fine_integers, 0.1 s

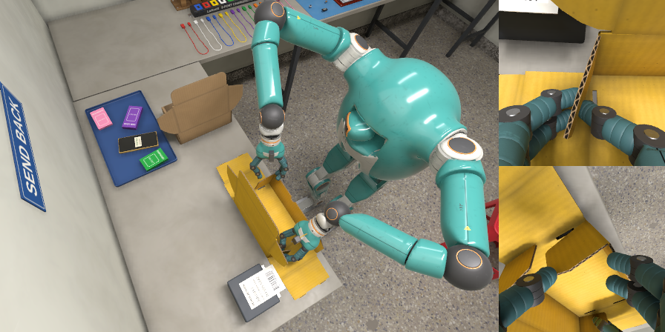R 481 -45 98, 10 30 -95, -89 45 4, 44, tips 0 -31 144, 12 30 146, -12 30 146. L 565 188 26, 65 -2 -76, -2 -100 1, 0, tips 0 4 143, 12 -7 146, -12 -12 147. Base. Camera 793 280 956, -28 -40 -88, -87 50 5
48115,-4517,9767,-14942,24603,2964,4426,0,-3136,14440,1152,3037,14577,-1151,2963,14583,56484,18753,2630,29358,-201,10765,0,0,407,14256,1151,-692,14578,-1151,-1162,14668,0,0,0

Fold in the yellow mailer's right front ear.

48887,-6165,9763,-13213,25962,3329,4881,0,-3354,14549,1152,3159,14618,-1151,3240,14674,56385,19144,623,29564,-91,10334,42,0,-1683,13051,1152,1176,13665,-1152,1087,13630,-5,6,2
